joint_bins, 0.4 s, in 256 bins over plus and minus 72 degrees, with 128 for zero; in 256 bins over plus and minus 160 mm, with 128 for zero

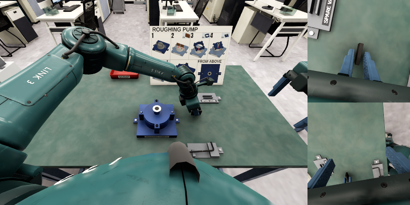R joints 128 68 -123 111 -77 88 -61, 407 -338 195, 0 0 -100, -99 -17 0, 110. L joints 93 2 -117 76 -72 41 -14, 482 -117 31, 6 -42 -91, -99 -17 2, 20. Torso joints 422. Base. Head 10 49. Camera 106 13 487, 65 11 -75, 17 -99 0

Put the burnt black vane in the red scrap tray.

128 128 128 128 128 128 128 255 128 128 128 127 128 128 128 1 128 128 128 128 128 128
